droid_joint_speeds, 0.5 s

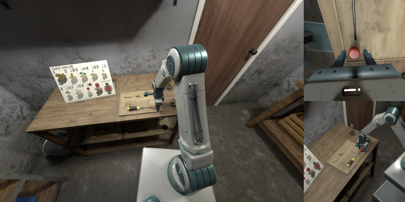R joints -18 33 1 114 -1 33 -81, 499 147 33, 0 -1 -100, 98 19 0, 56. Torso joints 524. Camera 1 156 691, 64 4 -77, 7 -100 0

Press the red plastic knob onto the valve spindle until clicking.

[0.00, 0.01, 0.00, 0.00, 0.00, -0.01, 0.00, 0.86, 0.000]
